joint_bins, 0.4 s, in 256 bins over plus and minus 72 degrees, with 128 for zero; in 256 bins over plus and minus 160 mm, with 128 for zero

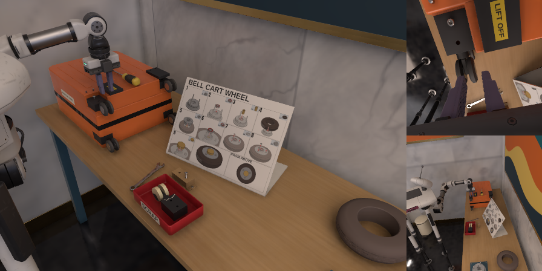R joints -56 109 78 96 69 99 -105, 736 42 255, 0 0 -100, 88 -48 0, 24. Torso joints 562. Base. Camera -142 -635 745, 79 28 -55, 33 -94 0

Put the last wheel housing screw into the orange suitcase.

141 127 132 142 128 120 104 54 127 128 128 128
